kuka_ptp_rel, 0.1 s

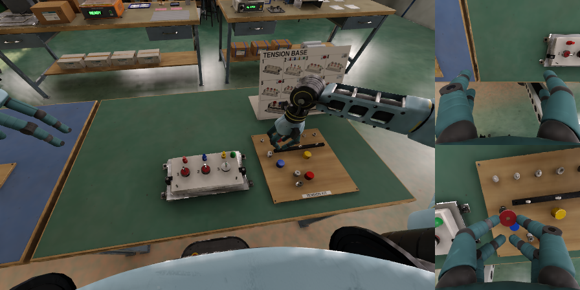R joints 92 67 -100 113 -94 82 -39, 435 -284 100, 1 -1 -100, -9 -100 1, 23, tips 19 -18 131, 19 21 131, -19 10 128, -19 -11 128. L joints 106 80 -77 113 -75 115 -53, 378 361 311, 0 0 -100, 0 -100 0, 112, tips 19 66 131, 19 -66 131, -19 -66 131, -19 66 131. Torso joints 688. Base. Camera 125 -9 570, 57 -8 -81, -13 -99 0

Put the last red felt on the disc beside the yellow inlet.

R: PTP_REL {A1 0.83, A2 -3.76, A3 0.13, A4 1.81, A5 0.64, A6 0.50, A7 6.18}
R: GRIP(8.1)
R: SET_index({index_x 0.0, index_y 1.0, index_z 0.5})
L: PTP_REL {A1 0.15, A2 -0.15, A3 0.10, A4 -0.18, A5 0.10, A6 0.23, A7 0.03}
SET_torso({t1 -1.6})
